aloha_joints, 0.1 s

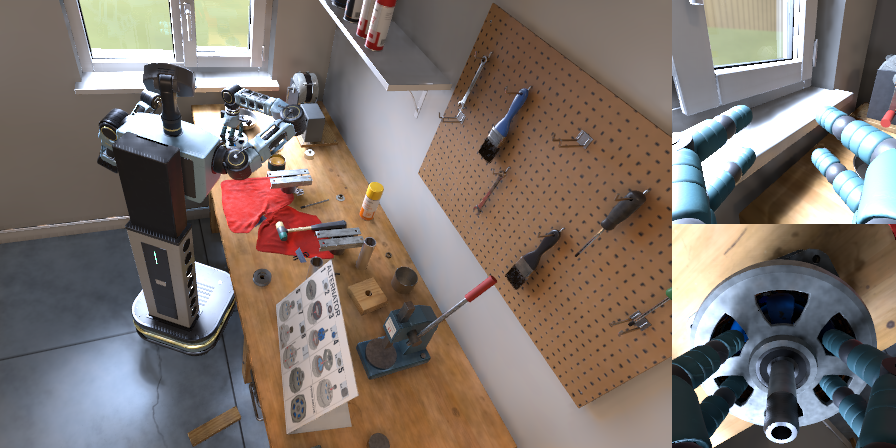R joints 115 33 -103 114 109 -82 -100, 392 -72 108, 0 0 -100, -100 5 0, 56, tips 19 -36 131, 19 36 131, -19 36 131, -19 -37 131. L joints 7 23 1 128 -152 41 -87, 581 227 197, 96 -26 0, -26 -96 0, 45, tips 19 30 131, 19 -31 131, -19 -31 131, -19 31 131. Torso joints 675. Base. Camera -1031 -692 1281, 69 3 -72, 25 -95 19
[0.120, 0.406, 0.018, 2.230, -2.659, 0.721, -1.524, 0.40, 0.019, 0.030, 0.131, 0.019, -0.031, 0.131, -0.019, -0.031, 0.131, -0.019, 0.031, 0.131, 2.003, 0.573, -1.804, 1.985, 1.902, -1.439, -1.746, 0.50, 0.019, -0.036, 0.131, 0.019, 0.036, 0.131, -0.019, 0.036, 0.131, -0.019, -0.037, 0.131, 0.675, 0.000, 0.000, 0.000]

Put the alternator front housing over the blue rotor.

[0.119, 0.406, 0.019, 2.231, -2.659, 0.721, -1.524, 0.40, 0.019, 0.030, 0.131, 0.019, -0.031, 0.131, -0.019, -0.031, 0.131, -0.019, 0.031, 0.132, 2.003, 0.572, -1.804, 1.988, 1.901, -1.438, -1.744, 0.29, 0.019, -0.023, 0.129, 0.019, 0.015, 0.127, -0.019, 0.015, 0.127, -0.019, -0.015, 0.127, 0.675, 0.000, 0.000, 0.000]
